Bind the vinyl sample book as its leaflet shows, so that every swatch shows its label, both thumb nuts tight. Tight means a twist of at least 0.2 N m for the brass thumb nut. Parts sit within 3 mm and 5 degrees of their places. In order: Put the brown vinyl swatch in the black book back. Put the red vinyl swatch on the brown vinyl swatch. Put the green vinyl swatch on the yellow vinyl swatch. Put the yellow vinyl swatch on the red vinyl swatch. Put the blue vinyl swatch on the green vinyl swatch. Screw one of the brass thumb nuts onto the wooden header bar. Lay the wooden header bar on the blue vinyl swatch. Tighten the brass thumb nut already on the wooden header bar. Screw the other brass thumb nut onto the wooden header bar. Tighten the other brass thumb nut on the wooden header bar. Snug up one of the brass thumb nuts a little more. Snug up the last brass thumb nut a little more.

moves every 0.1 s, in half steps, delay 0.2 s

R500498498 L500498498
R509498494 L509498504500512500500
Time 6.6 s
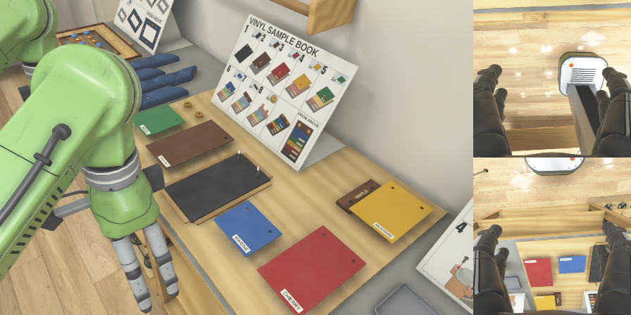C541 R467603319500600500445500583126t518426647i518574647m482574647r482426647e433561253 L418611388500600500555500417126t518574647i518426647m482426647r482574647e375568327

R524498489 L527496513500530500500
R543498482 L551492521500556500500
R563498476 L570488525500582500500
R576498471 L575486518500602500500e545490542
R583498468e529502511 L568486503502612498500e536484528
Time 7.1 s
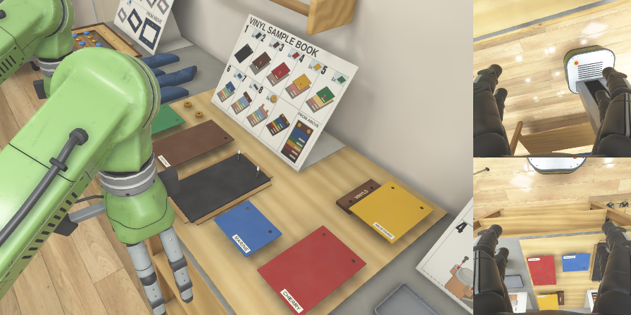C541 R473603316500600500445500583126t518426647i518574647m482574647r482426647e434561254 L426610391500600500529500404126t518574647i518426647m482426647r482574647e379568332

R587496463 L559486489500614498500e527488515
R586496459 L551484480500614498500e524492510
R584494458e522496506 L549482478500614498500e524486508
R581496454 L547486479500614498500
R577496447 L547486481500614500500
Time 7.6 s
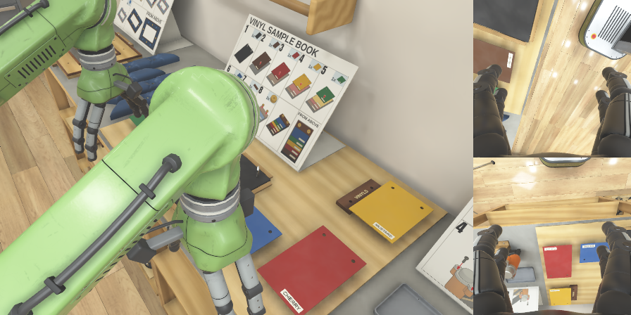C541 R498602307499600500445499583126t518426647i518574647m482574647r482426647e443559256 L443606390500600500428500431126t518574647i518426647m482426647r482574647e389565340

R574496439500502498500 L549486480500616500500
R568496432 L549486480500616498500
R562496429 L549486478500614498500
R556494430 L547484481500612498500
R550496433 L545484481500608500500
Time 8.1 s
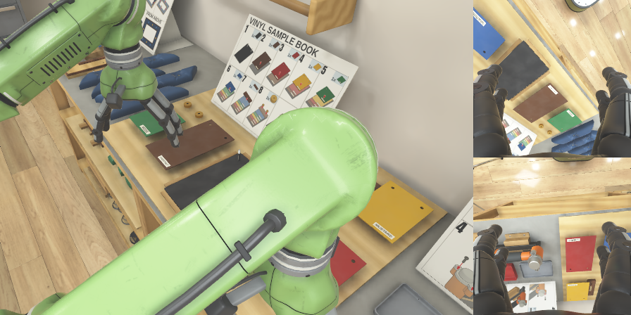C541 R517601291499600501445499584126t518426647i518574647m482574647r482426647e452558255 L456603386500600500404500527126t518574647i518426647m482426647r482574647e397565342

R542496445e522486490 L538488485500590500500
R531496459e517484493 L526492487500566500500
R518496476 L513494493500538498500
L504496497500516498500
hold
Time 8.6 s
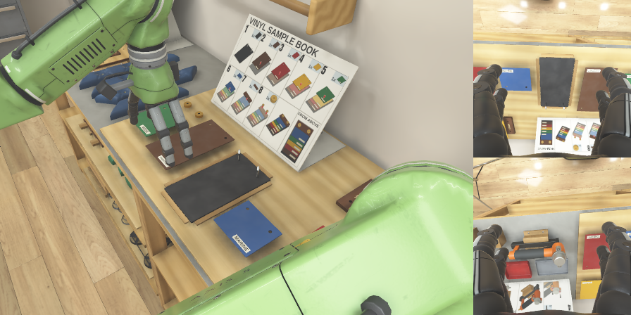C541 R527601279499600501445499584126t518426647i518574647m482574647r482426647e457555252 L465601382499600500444500583126t518574647i518426647m482426647r482574647e404565344

hold
hold
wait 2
L496498499
hold
hold
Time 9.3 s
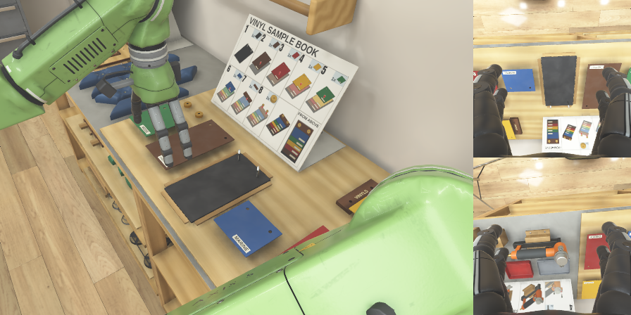C541 R527601279500600500445500584126t518426647i518574647m482574647r482426647e457555252 L466601382500600500446500584126t518574647i518426647m482426647r482574647e404565344

hold
B501501500
R498498498 B506505501
B515512502
B525521503
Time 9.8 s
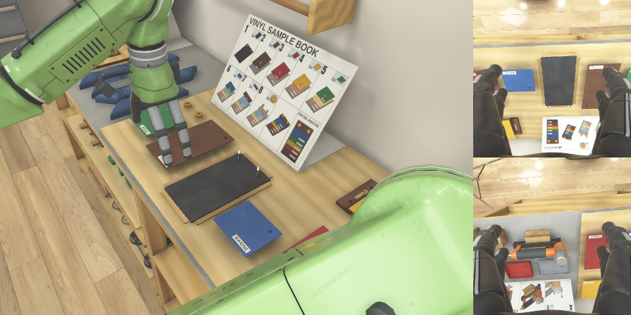C541 R527601279500600500445500584126t518426647i518574647m482574647r482426647e457555253 L465600383500600500445500584126t518574647i518426647m482426647r482574647e404565345

B534529505
B542535506
B547539507
B550542507
B551543507
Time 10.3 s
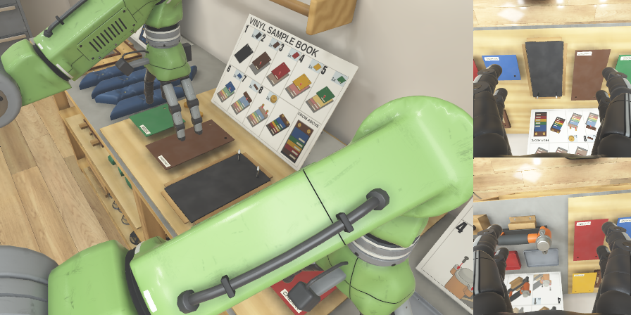C541 R534601305500600500444500583126t518426647i518574647m482574647r482426647e464555277 L470601407500600500444500583126t518574647i518426647m482426647r482574647e410565368

B550541507
B546538506
B540534506
B533528505
B524520503
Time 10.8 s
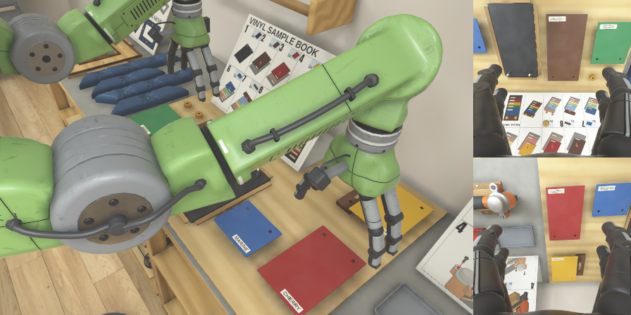C541 R542601340500600500442500581126t518426647i518574647m482574647r482426647e472555309 L476601440500600499442500582126t518574647i518426647m482426647r482574647e416565398

B513511502
hold
hold
hold
hold
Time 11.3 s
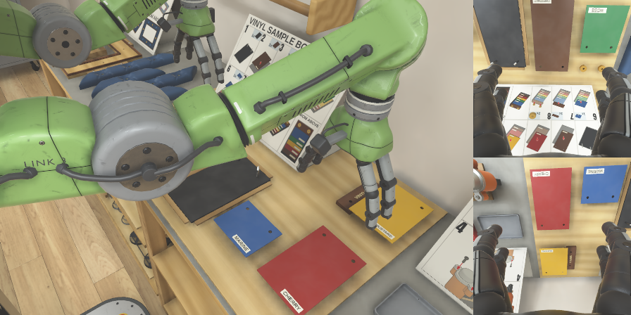C541 R544601349500600500441500581126t518426647i518574647m482574647r482426647e474555318 L477601449500600500442500581126t518574647i518426647m482426647r482574647e417565407

hold
hold
hold
hold
hold
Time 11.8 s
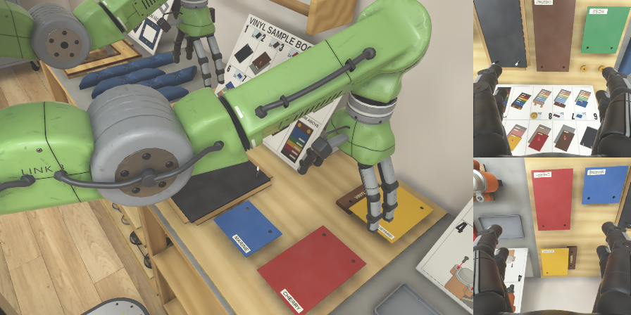C541 R544601349500600500441500581126t518426647i518574647m482574647r482426647e475555318 L477601449500600499441500581126t518574647i518426647m482426647r482574647e418565407

hold
hold
R500504500 L500504500
R498516502e502516502 L500516502e502516502
R498528500e502530502 L498528500e502530502
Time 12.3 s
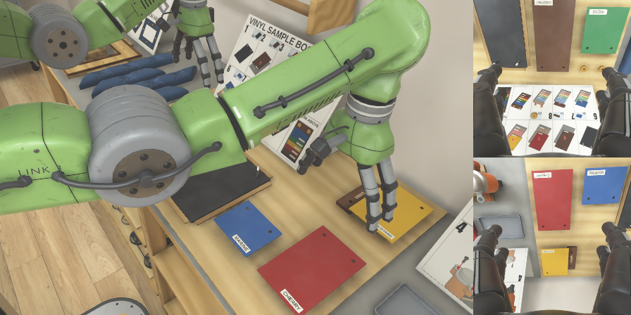C541 R544601348500600500441500581126t518426647i518574647m482574647r482426647e475555318 L477601448500600500441500581126t518574647i518426647m482426647r482574647e418565407

R498540500e502540502 L496538501e500540502
R498546498e502544502 L498546498e500546500
R498550498e500548500 L498550498e502550502
R498548498e502550502 L498550498e502550502
R498548498e502550502 L498546500e502548502
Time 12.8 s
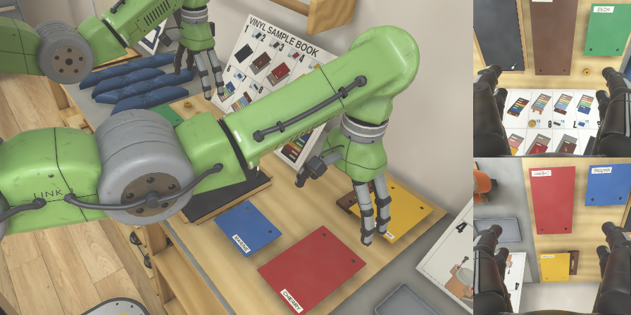C541 R544611348500600500441500581126t518426647i518574647m482574647r482426647e475562318 L477610449500600500442500581126t518574647i518426647m482426647r482574647e418573407

R498548500e502550502 L498550498e502550502
R498546500e502548502 L498546498e502548502
R498542500e502546502 L498544498e502546502
R498542498e502544500 L498542500e502544502
R498542498e502544500 L498542498e502544502
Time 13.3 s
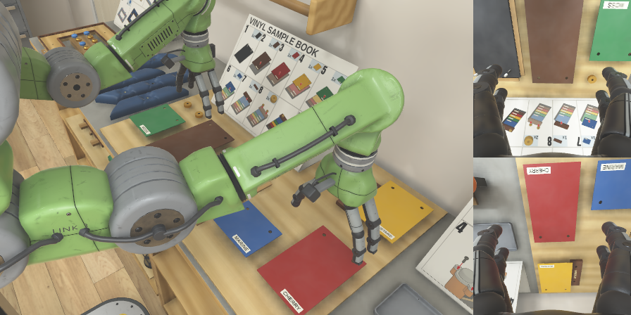C541 R544623348500600500441500581126t518426647i518574647m482574647r482426647e475575318 L477623449500600500442500581126t518574647i518426647m482426647r482574647e418586407

R498542498e502542502 L498542498e502542502
R498540500e502542502 L498540498e502542502
R498540500e502542502 L498540500e502540502
R498538498e502542502 L498540500e502540502
R498540498e502540500 L498540498e502542502
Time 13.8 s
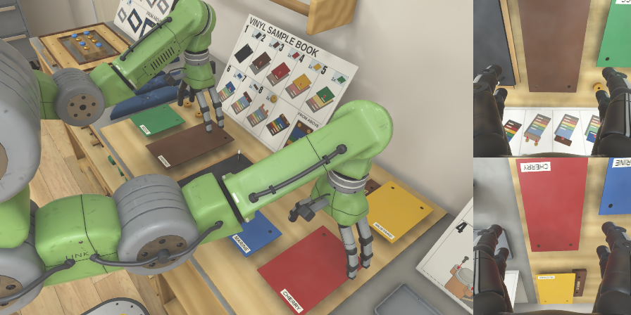C541 R544636348500600500441500581126t518426647i518574647m482574647r482426647e475589318 L477635449500600500442500581126t518574647i518426647m482426647r482574647e418599407

R498538498e502540502 L498538498e502542502
R498534498e502538502 L500532498e502536502
R498520500e505528503 L500522500e505526503
hold
Re502504502 Le502504502
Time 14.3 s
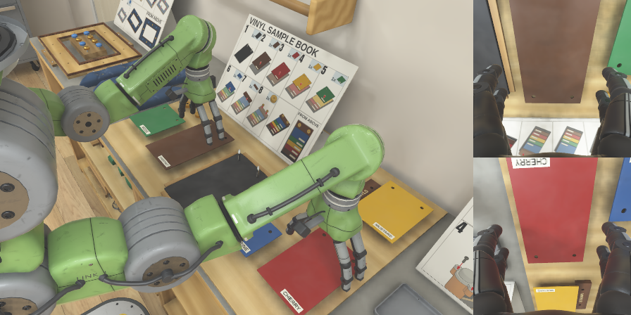C541 R544645348500600500441500581126t518426647i518574647m482574647r482426647e475599318 L477644449500600500441500581126t518574647i518426647m482426647r482574647e418609407

R498500498
hold
hold
R498512502500498500500 L496512499500498500500
R499524506 L494524499502498500500e491514496
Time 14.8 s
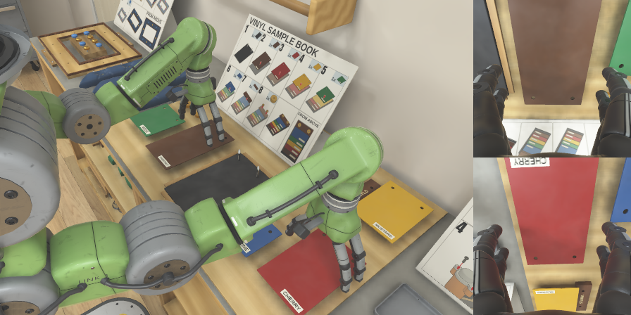C541 R544645348500600500441500581126t518426647i518574647m482574647r482426647e475599318 L477645449500600500442500581126t518574647i518426647m482426647r482574647e418609407

R499532506500498500500 L494532499502498500500e489514494
R498532502 L496532499e491510494
R498532498 L496532499
R498526498 L498528498
R498516500
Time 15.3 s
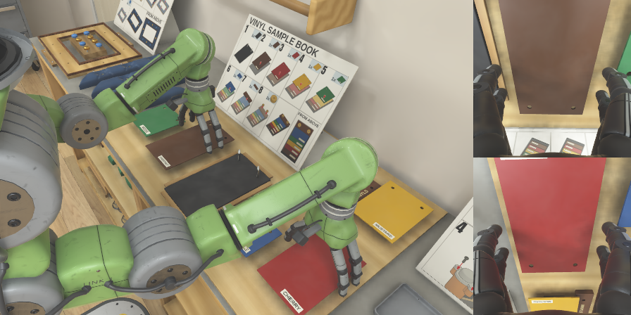C541 R544652349500600500440500580126t518426647i518574647m482574647r482426647e475603319 L476652449500600500440500580126t518574647i518426647m482426647r482574647e416611406

L498506498
L498500500
R498498498
Rt500503500i500497500m500498500r500502500 Lt500497500i500503500m500503500r500497500
Rt500508500i500492500m500492500r500508500 Lt500492500i500509500m500509500r500491500
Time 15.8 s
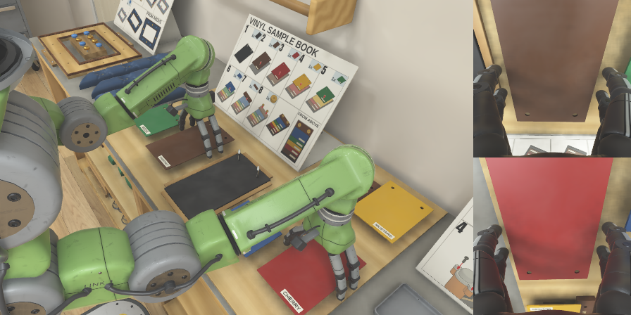C541 R544655350500600500440500580126t518426647i518574647m482574647r482426647e474605319 L476655449500600501440500580126t518574647i518426647m482426647r482574647e416613406

Rt500508501i500496501m500495501r500505501 Lt500492501i500505501m500505501r500495501
Rt500511503i500483504m500482504r500518504 Lt500488503i500518504m500518504r500483504
Rt500497499i500498499m500498499r500502499 Lt500503500i500502500m500502500r500498500
Rt500498500i500500499m500499500r500499500 Lt500502500i500501500m500501500
Rt500512502i500484503m500483503r500518503 L498500498t500488502i500517503m500517503r500482503
Rt500525504i500464504m500464504r500537504 Lt500475503i500537503m500537503r500462503
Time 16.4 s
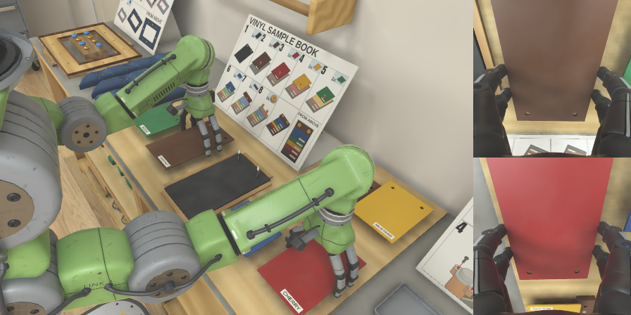C541 R544655349500600500440500580118t518432647i518566647m482566647r482433647e474605319 L476655449500600501440500580118t518568648i518434648m482434648r482567647e416613406

Rt500531503i500454502m500453501r500548501 L498496498t500469502i500547500m500547500r500452501
Rt500530502i500454500m500454500 L498480498
Ri500455500 L501462494
L509454472t500472502i500545500m500545500r500455500
Rm500455500r500546500 L516460444t500473502i500543501m500543501r500457501
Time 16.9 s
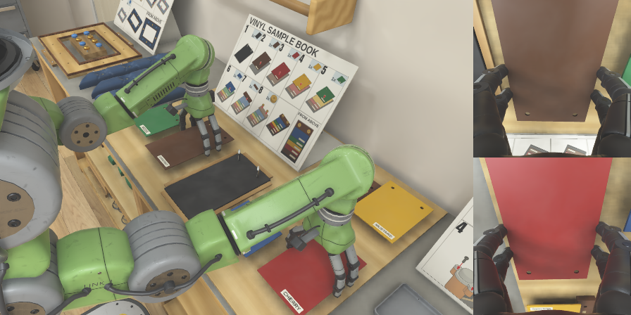C541 R544655350500600500440500580113t518435648i518564648m482564648r482435648e474605318 L476652449500600501440500580113t518565648i518436648m482436648r482565648e416611406

Rt500529502i500457500m500456500r500545500 L523472416t500474502i500541501m500541501r500459501
Rt500528502i500458501m500457501r500544501 L528484401t500475502i500540501m500540501r500460501
Rt500527502i500459501m500459501r500542501 L529490395t500476503i500539502m500539502r500461502
Ri500460501 L529492395i500538502m500538502r500462502
Rt500526502m500460501r500541501 L528500401t500477503
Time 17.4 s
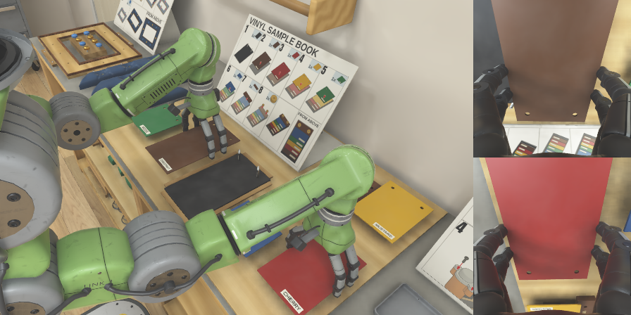C541 R544655349500600500440500580113t518435648i518564648m482564648r482435648e474605319 L481645433500600501440499580113t518565648i518436648m482436648r482565648e415607400

Ri500461502 L524508412i500537502m500537502r500463503
Rt500525503i500462502m500461502r500540502 L518512433496500501500
L513510453r500464502
L507504474r500463502
Le493480495
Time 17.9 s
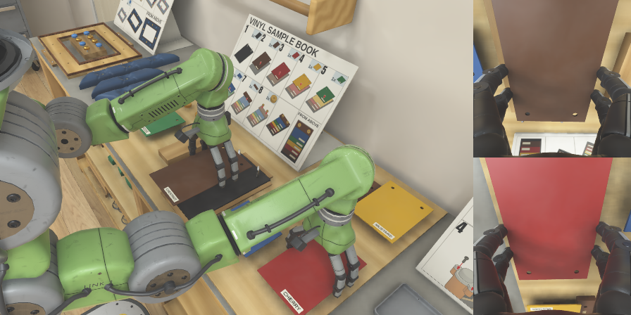C541 R544655349500600500440500580114t518435648i518564648m482564648r482435648e474605319 L488646409499600500440499580114t518565648i518436648m482436648r482565648e416606392

Le491478498
hold
hold
L508500509
L519500515
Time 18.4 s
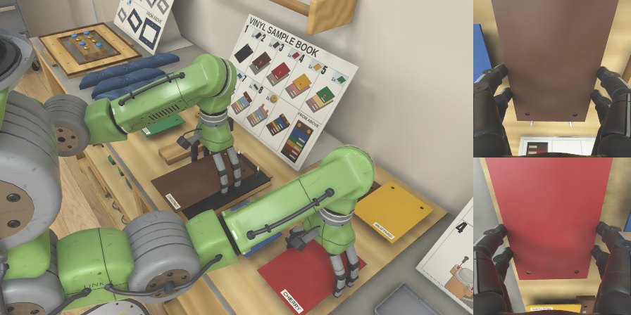C541 R544655349500600500440500580114t518435648i518564648m482564648r482435648e474605319 L489646406500600500440500580114t518565648i518436648m482436648r482565648e416604391

L526500521
L529500523
L526500521
L522498518
L514498511
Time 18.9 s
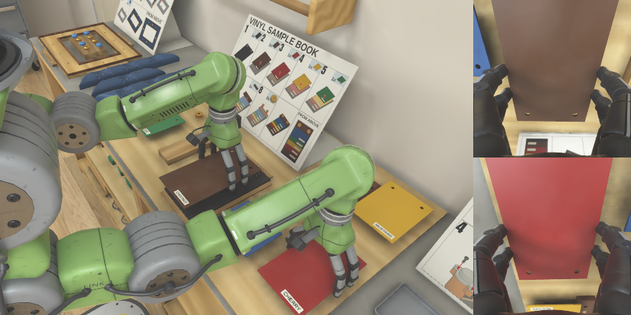C541 R544655349500600500440500580114t518435648i518564648m482564648r482435648e474605319 L494647410499600500440500580114t518565648i518436648m482436648r482565648e421603393

Ri500463502m500462502r500539502 L507500507
L503502504
hold
L498504500
L498506498
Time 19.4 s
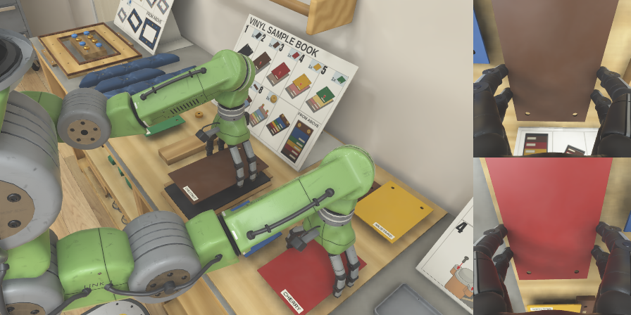C541 R544655349500600500440500580114t518435648i518564648m482564648r482435648e474605318 L498647413499600500440500580114t518565648i518436648m482436648r482565648e425602395

L498510498
L498508498
L498506500
hold
hold
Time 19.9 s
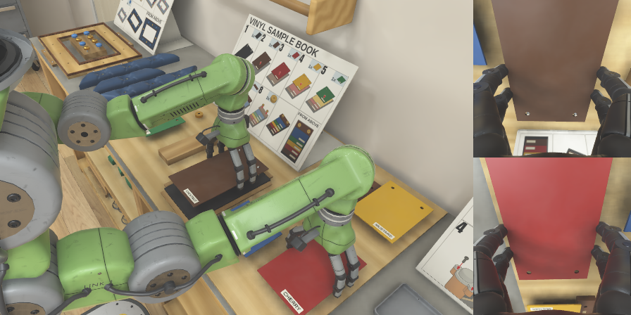C541 R544655349500600500440500580114t518435648i518564648m482564648r482435648e474605318 L498650413500600500440500580114t518565648i518436648m482436648r482565648e425603395

hold
hold
L498510500
L498522500
L498526498
L498524500
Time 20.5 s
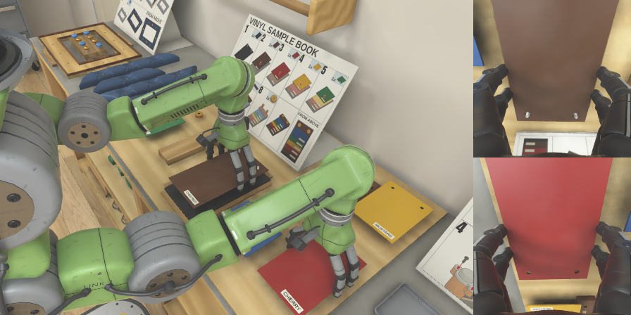C541 R544655349500600500440500580114t518435648i518564648m482564648r482435648e474605318 L498651413499600500440500580114t518565648i518436648m482436648r482565648e425604395

L498514500
hold
L498498498
hold
Lt500482503i500528503m500528503r500473503
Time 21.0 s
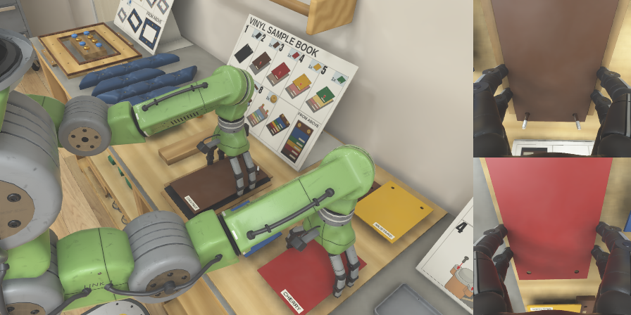C541 R544655349500600500440500580114t518435648i518564648m482564648r482435648e474605318 L498656413500600500440500580114t518565648i518436648m482436648r482565648e424606395

L498500500500498500500t500494501i500509502m500509502r500491502
Lt500501500i500499500m500499500r500501500
Lt500501500i500499500m500499500r500501500
Lt500502500i500498500m500498500r500501500
Li500498501m500498501r500502501
R498496500 L498494500t500506500i500496501m500496501r500504501
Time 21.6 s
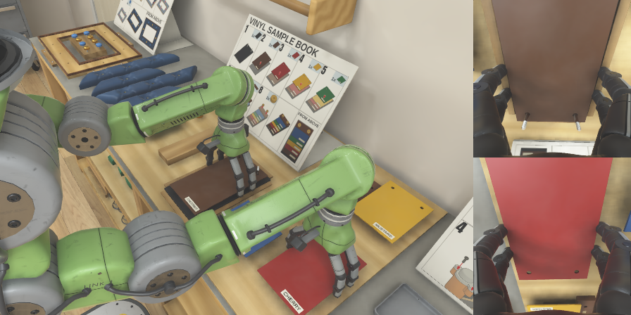C541 R544655349500600500440500580114t518435648i518564648m482564648r482435648e474605318 L498656413500600500440500580118t518568648i518433648m482433648r482568647e424606395

R498480500 L498480500i500496500m500496500r500504500
R494462503 L498460500t500504499i500496499m500496499r500503499
R477456521 L496442501r500502499
R455462541 L489434506i500498499m500498499
R436476561e472488513 L469450528e501480504
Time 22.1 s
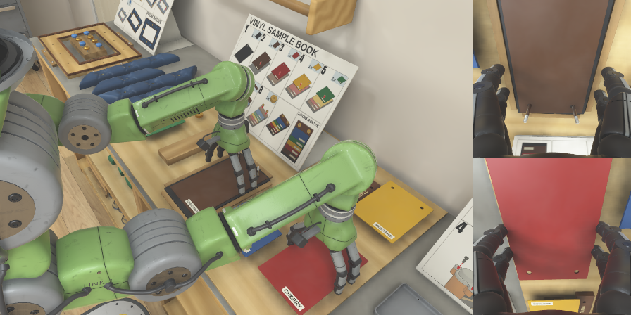C541 R543650350500600500440500580114t518435648i518564648m482564648r482435648e474602319 L498650413500600500440500580126t518574647i518428648m482428648r482572647e425603395

R424486573e483494509 L447472555e470492514
R420494581i500464502 L430492570
R420494582 L423498578
R420496581 L421502578
R419494579 L423500578
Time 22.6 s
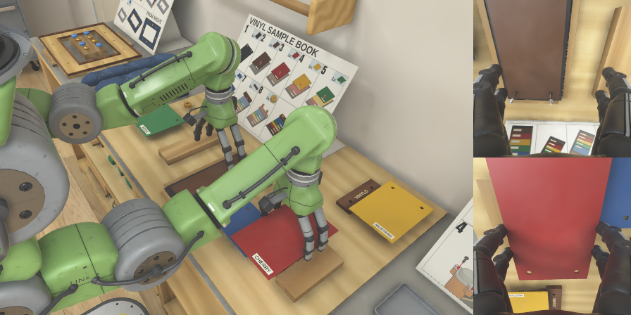C541 R528645365500600500440500580114t518435648i518564648m482564648r482435648e467602322 L489642423500600500440500580126t518574647i518426647m482426647r482573647e419600397

R419494579 L423500578
R421494578 L423500578
R421494578e488496533 L423502578
R423494578e489496537 L423500578
R426502571e489502537 L423500578e479500516
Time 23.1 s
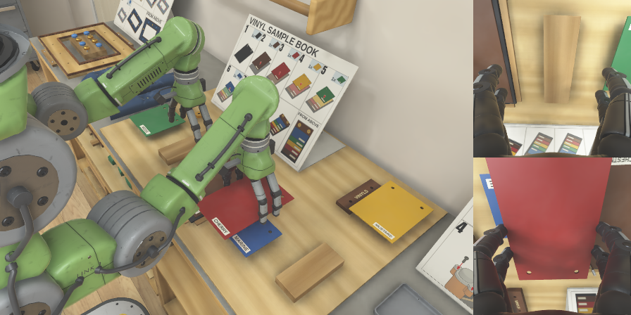C541 R506644388500600499440501580114t518435648i518564648m482564648r482435648e462603329 L467642445500600499440501580126t518574647i518426647m482426647r482573647e408602402

R435510563e490508534 L425502575502500500500e479496518
R450510548e493504526 L428502573
R466510533e496506519 L433506566e493502516
R483506516 L449506551e491496518
L464504533502500502500
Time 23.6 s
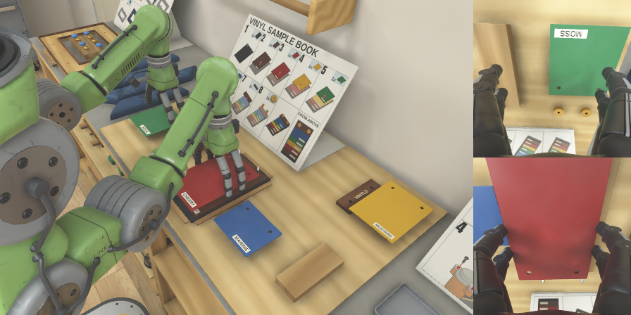C541 R490646405500600499440501580114t518435648i518564648m482564648r482435648e459603337 L448643465501600499440501580126t518574647i518426647m482426647r482573647e403602407

R500498498 L481500516
hold
hold
L502498498
hold
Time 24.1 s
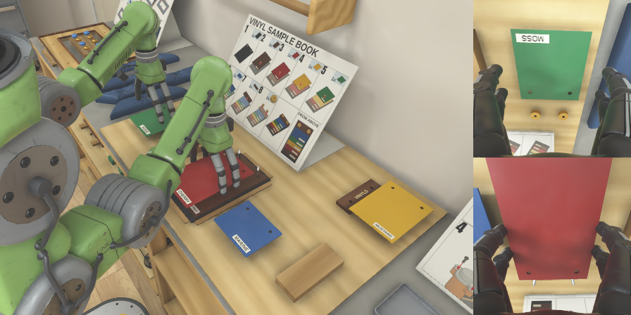C541 R488647406500600500440500580114t518435648i518564648m482564648r482435648e459604337 L441644472500600500440500580126t518574647i518426647m482426647r482573647e402602409

hold
hold
R501498496 L502498498
hold
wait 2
R509498506
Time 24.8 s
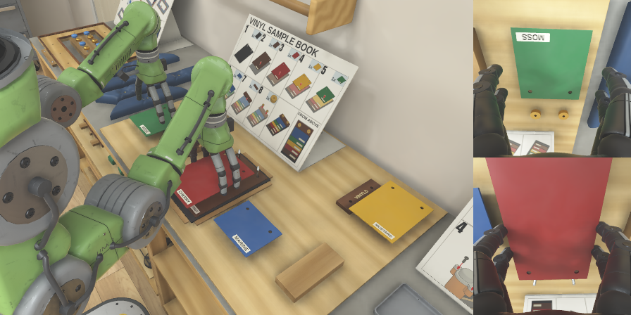C541 R488647406500600500440500580114t518435648i518564648m482564648r482435648e459604337 L442644472500600500440500580126t518574647i518426647m482426647r482573647e402602409

R521500514
R528500521
R531500523
R528500521
R523500516 L499496496
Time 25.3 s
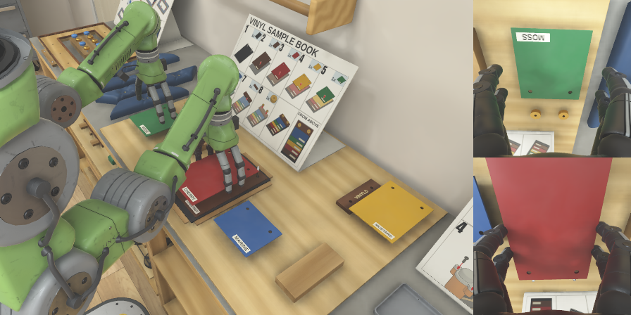C541 R492647409500600500440500580114t518435648i518564648m482564648r482435648e461603341 L442644472500600500440500580126t518574647i518426647m482426647r482573647e402602409

R516498509
R511498504 L499498496
R504502501t500526503i500465502
R500504500
R500504498
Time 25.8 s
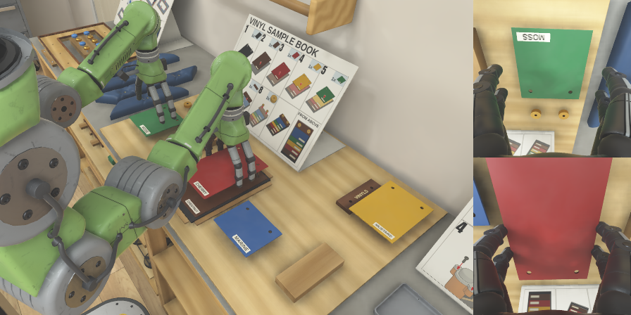C541 R498647413500600500440500580114t518435648i518564648m482564648r482435648e465602346 L442644472500600500440500580126t518574647i518426647m482426647r482573647e402602409

R499506496
R499508496
R500508498
R500504498
hold
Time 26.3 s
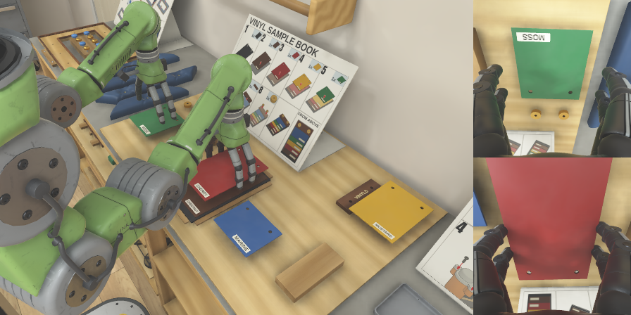C541 R498649413500600500440500580114t518435648i518564648m482564648r482435648e465603345 L442644472500600500440500580126t518574647i518426647m482426647r482573647e402602409

hold
R500510498
R500522498500500502500
R500526498
R499524496
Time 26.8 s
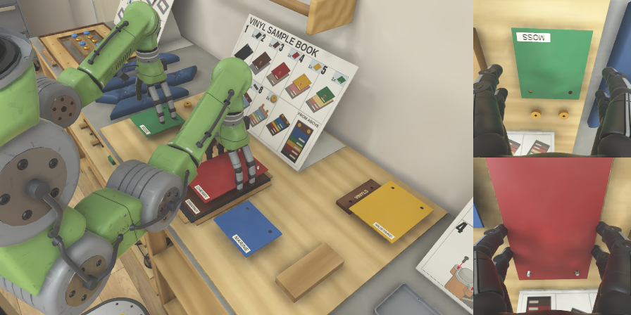C541 R498652413499600500440500580114t518435648i518564648m482564648r482435648e465604345 L442644472500600500440500580126t518574647i518426647m482426647r482573647e402602409

R499514496
hold
R500498498
hold
Rt500520503i500474503m500471503r500530503 L500500498
Rt500507501i500491502m500490502r500510502 L499512496
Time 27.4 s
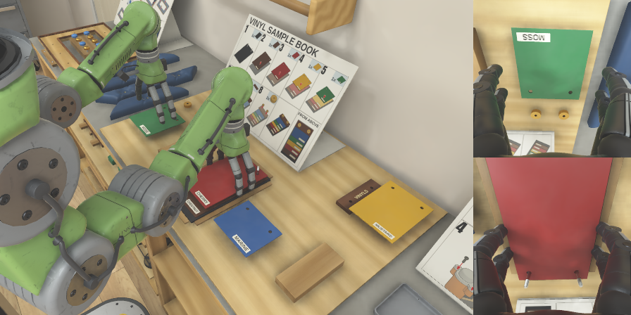C541 R498656413499600500440499580114t518435648i518564648m482564648r482435648e465606345 L442644472500600500440500580126t518574647i518426647m482426647r482573647e402602409

Rt500499500i500501500m500501500r500499500 L499524494502502500500
Rt500499500i500501500m500501500r500499500 L499532494
Rt500498500i500501500m500501500r500498500 L499534494
Rt500498501i500502501m500502501r500498501 L497534496
R500496498t500494500i500504500m500504500r500497500 L498530498
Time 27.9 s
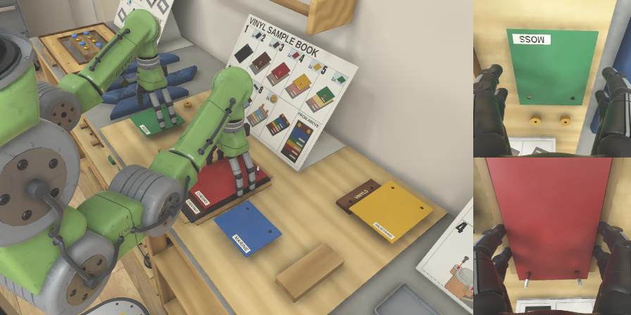C541 R498656413499600500440499580119t518432647i518567648m482567648r482432647e465606345 L442650471500600501440500580126t518574647i518426647m482426647r482573647e401606408

R500480498i500505500m500505500r500496500 L500516498
R500462498t500496499i500504499m500504499r500497499
R501442496t500499499r500497499
R509434492i500501499m500501499
R537448483i500501499
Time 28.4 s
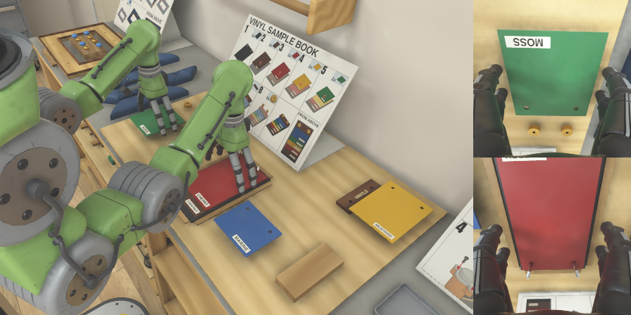C541 R498651413499600500440499580126t518426647i518573648m482573647r482428647e465604345 L442654471500600501440500580126t518574647i518426647m482426647r482573647e401608407

R570472470500500498500
R593492462m500501500
R600498458502500498500
R602500456
R600500457
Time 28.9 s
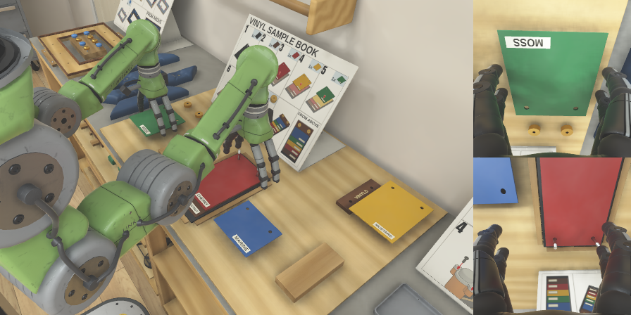C541 R513642407500600500440499580126t518426647i518574647m482574647r482427647e470598345 L442654471500600501440500580126t518574647i518426647m482426647r482573647e401608407

R600500457502500498500
R600498458501500496500e550484497
R600500458e552478496
R602500458501500496500
R602500456
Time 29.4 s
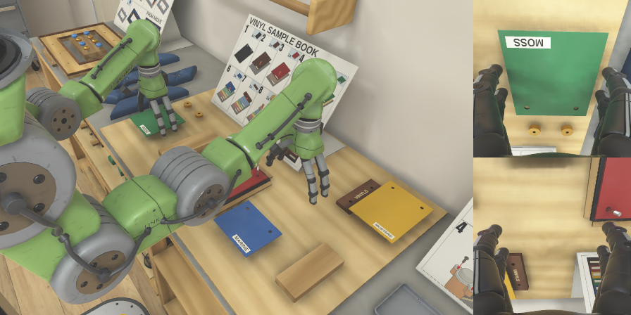C541 R542642396501600501440499580126t518426647i518574647m482574647r482426647e486594343 L442654471500600501440500580126t518574647i518426647m482426647r482573647e401608407

R600498457501500496500
R600498458
R600500458501500496500
R596502459503500495500
R587504463
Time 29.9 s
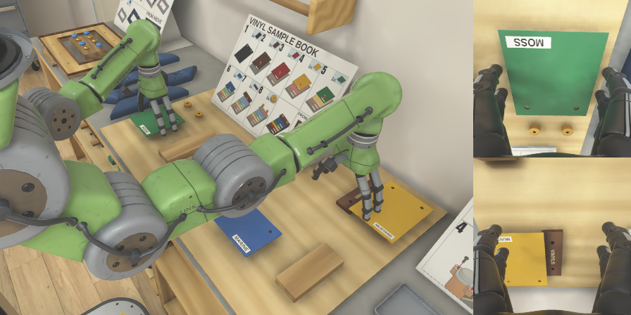C541 R568643385502600502440500580126t518426647i518574646m482574647r482426647e502586342 L442654471500600501440499580126t518574647i518426647m482426647r482573647e401608407

R568504471
R545504481
R521502492
R506498497
hold
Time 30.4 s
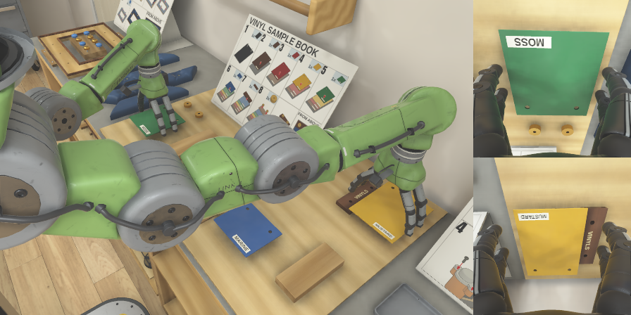C541 R584644379503600503440500580126t518426647i518574646m482574647r482426647e514578341 L442654471500600501440499580126t518574647i518426647m482426647r482573647e401608407

hold
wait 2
L498500500
R496500501
hold
R496498499
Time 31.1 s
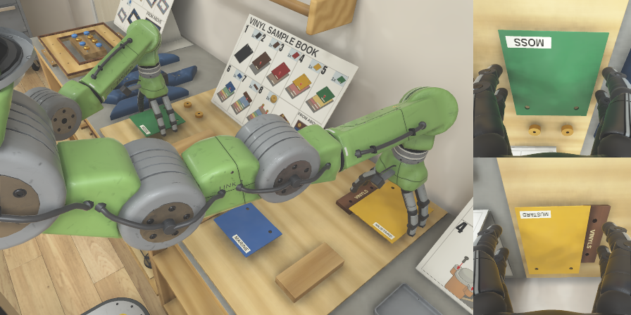C541 R584644379504600503440500580126t518426647i518574646m482574647r482426647e513579341 L442654471500600501440499580126t518574647i518426647m482426647r482573647e401608407

hold
hold
R495512497 Lt500494500i500505500m500505500r500495500
R495526497 Lt500489500i500511500m500511500r500490500
R495534497 L498500498t500493502i500510503m500510503r500490503
